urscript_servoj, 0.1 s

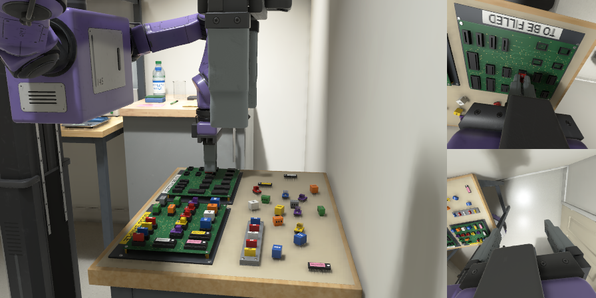R joints 123 56 56 36 -30 -126 20, 519 -632 307, 0 0 -100, 0 -100 0, 94. L joints 106 19 59 113 75 71 70, 379 22 50, 0 0 -100, 0 100 0, 9. Torso joints 742. Base. Camera 560 -996 357, -14 96 -24, 99 14 -1
servoj([2.1486, 0.9728, 0.9738, 0.6198, -0.5253, -2.2024, 0.3545]) # right
rq_move(0) # right
servoj([1.8533, 0.3238, 1.0253, 1.9809, 1.3118, 1.2400, 1.2170]) # left
rq_move(232) # left
set_torso([0.742])
set_base([0.000, 0.000, 0.0000])

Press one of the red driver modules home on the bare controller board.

servoj([2.1474, 0.9719, 0.9740, 0.6180, -0.5246, -2.2026, 0.3537]) # right
servoj([1.8529, 0.3239, 1.0250, 1.9804, 1.3106, 1.2390, 1.2162]) # left
rq_move(255) # left
